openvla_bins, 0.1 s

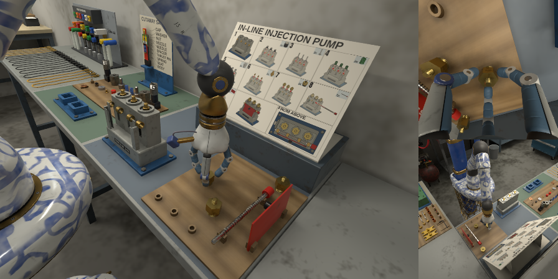R -3 89 599, -6 84 54, 17 -52 83, 39, tips 0 -28 146, 23 14 147, -24 14 147. Base. Camera 1237, 7 -84 -54

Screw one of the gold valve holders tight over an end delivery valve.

128 128 128 128 128 128 53 128 129 128 126 127 128 129 127 128 128 128 128
